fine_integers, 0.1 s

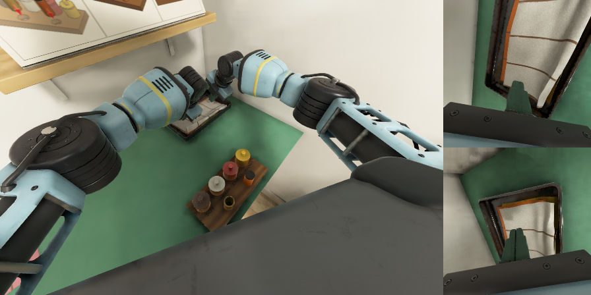R 762 -171 59, 42 25 -88, -75 -45 -48, 0. L 682 -23 61, 41 23 -88, -76 -46 -47, 0. Base. Head -19 54. Camera 196 -23 483, 55 -19 -81, -32 -95 0
76244,-17088,5900,-23309,13290,-3438,20,68195,-2276,6053,-23543,13324,-3454,0,0,0,0,-3299,9478

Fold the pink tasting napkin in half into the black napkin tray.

76197,-17227,5500,-23347,13302,-3454,510,67941,-2402,5704,-23551,13327,-3455,60,-10,9,1,-3300,9478
